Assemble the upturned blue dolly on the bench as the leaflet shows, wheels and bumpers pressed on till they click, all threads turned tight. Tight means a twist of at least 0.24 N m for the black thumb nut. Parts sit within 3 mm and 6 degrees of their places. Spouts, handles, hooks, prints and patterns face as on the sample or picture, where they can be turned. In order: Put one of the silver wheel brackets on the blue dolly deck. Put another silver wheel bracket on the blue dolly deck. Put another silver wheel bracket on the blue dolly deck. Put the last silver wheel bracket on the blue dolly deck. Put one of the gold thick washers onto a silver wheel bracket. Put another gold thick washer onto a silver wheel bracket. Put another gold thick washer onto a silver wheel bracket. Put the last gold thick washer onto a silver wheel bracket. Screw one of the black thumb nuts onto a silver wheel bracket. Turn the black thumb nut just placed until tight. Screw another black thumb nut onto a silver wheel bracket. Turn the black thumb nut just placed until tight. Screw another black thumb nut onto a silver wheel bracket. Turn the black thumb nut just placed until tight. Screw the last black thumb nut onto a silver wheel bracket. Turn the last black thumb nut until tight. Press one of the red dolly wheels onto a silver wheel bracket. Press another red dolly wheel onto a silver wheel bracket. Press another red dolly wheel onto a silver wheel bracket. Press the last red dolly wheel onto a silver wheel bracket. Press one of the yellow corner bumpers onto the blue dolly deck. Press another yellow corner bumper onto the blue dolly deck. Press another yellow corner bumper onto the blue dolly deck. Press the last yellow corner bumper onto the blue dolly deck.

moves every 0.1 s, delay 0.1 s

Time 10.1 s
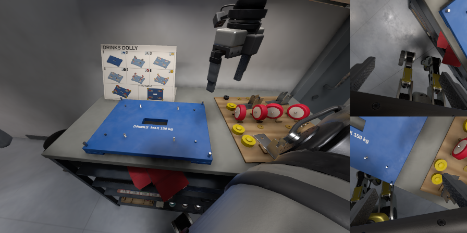C542 R537541329499600500582501557110e601502298 L418542270500600500583500555110e383506210 E466542

R514506522500493502500e504503496
R519508526500491503500e505504495
R525510529501490503500e506505494
R531513531502489502500e507505493
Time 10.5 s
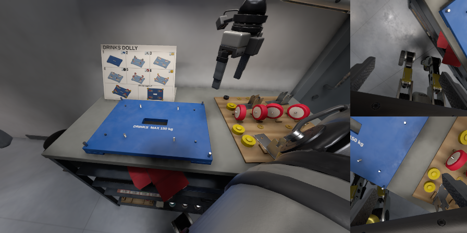C542 R543544339495600499575504566110e603504296 L418542270500600500583500555110e383506210 E466542

R536517531502488501500e507506493
R541519530502488500500e507507493
R545521527502488499500e507507493
R547523523502488498500e506507494
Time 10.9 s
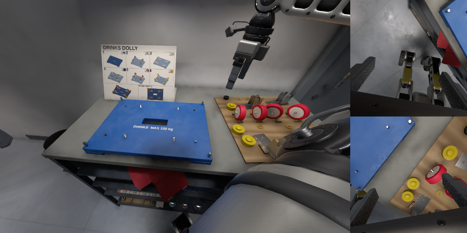C542 R557551350493600500565504576110e605506294 L418542270500600500583500555110e383506210 E466542

R548524518501488498500
R547523514501488497500
R544522509501489496500
R539519505500490496500e505506494
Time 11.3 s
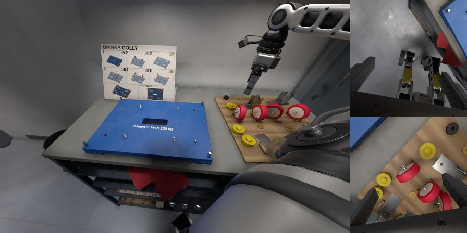C542 R580562358496600501548501588110e608509290 L418542270500600500583500555110e383506210 E466542

R532516503499492497500e504507497
R524513502499494498500e502504498
R515508501500496498500e501501498
R507503500e501501499
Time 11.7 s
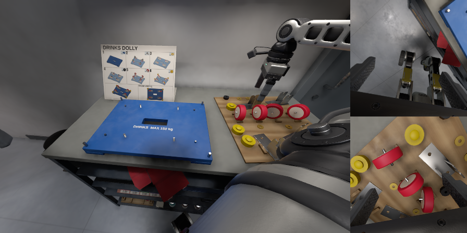C542 R592568360499600500538501592110e610511289 L418542270500600500583500555110e383506210 E466542

hold
hold
R500499501500499500500
R506498508500494500500
